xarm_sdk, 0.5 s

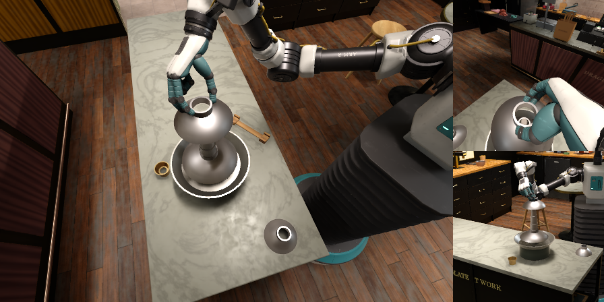R 527 -398 1174, 1 49 -87, 100 -3 0, 45, tips 15 14 125, 24 74 125, 6 75 126, -10 43 56, -22 42 51. Base. Camera 661 -91 1537, -27 -41 -87, -82 57 -1
arm.set_servo_cartesian([526.9, -398.3, 1173.8, -179.8, -29.4, 88.2])
arm.set_gripper_position(401)
arm.move_thumb(15.0, 14.0, 124.6)
arm.move_index(23.9, 73.9, 125.4)
arm.move_middle(6.0, 74.7, 125.6)
arm.move_ring(-10.1, 43.4, 55.7)
arm.move_little(-22.0, 41.8, 51.3)
base.move(0.0, 0.0, 0.0)

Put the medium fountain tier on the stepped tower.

arm.set_servo_cartesian([527.3, -399.2, 1096.2, -180.1, -29.1, 88.3])
arm.set_gripper_position(272)
arm.move_thumb(15.9, 27.1, 123.3)
arm.move_index(22.7, 67.8, 124.6)
arm.move_middle(5.8, 68.6, 124.2)
arm.move_ring(-10.2, 43.7, 55.4)
arm.move_little(-21.6, 41.7, 51.3)
base.move(0.1, 0.0, 0.0)
